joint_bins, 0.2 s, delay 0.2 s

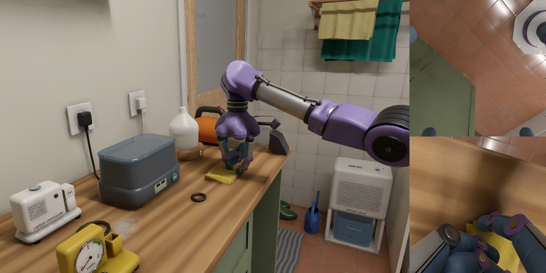R joints 44 25 61 71 -137 -20, 675 -512 19, 0 0 -100, 50 86 0, 0, tips 0 22 147, 12 0 179, 0 -24 104, -29 0 179. L joints -6 133 120 -76 76 -87, 444 405 245, 0 0 -100, 0 -100 0, 195, tips 0 110 179, 110 0 179, 0 -110 179, -110 0 179. Camera 389 250 379, 44 -85 -30, -89 -45 -2

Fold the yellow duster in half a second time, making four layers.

128 128 128 128 128 128 0 128 128 127 128 128 128 128 128 128 134 128 128 128 128 128 128 128 128 255 128 128 128 128 128 128 128 128 128 128 128 128
